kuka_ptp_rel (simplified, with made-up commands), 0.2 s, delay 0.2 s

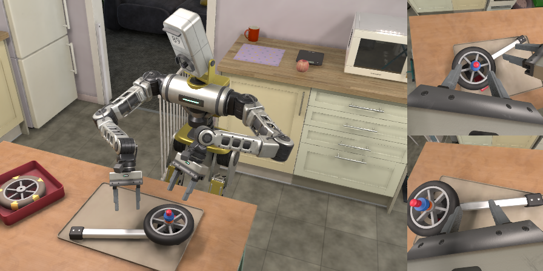R joints 78 14 -70 73 -122 66 25, 627 15 124, 54 34 -77, 53 -85 0, 60. L joints 89 47 -73 103 -109 78 38, 555 174 200, 57 -17 -80, -30 -96 0, 60. Torso joints 399. Base. Camera 1440 645 1118, -76 -33 -56, -42 91 4

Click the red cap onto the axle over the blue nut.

R: PTP_REL {A1 1.31, A2 3.07, A3 1.43, A4 5.16, A5 1.70, A6 3.19, A7 1.49}
R: GRIP(60.2)
L: PTP_REL {A1 0.20, A2 1.32, A3 0.55, A4 1.59, A5 0.73, A6 0.57, A7 0.23}
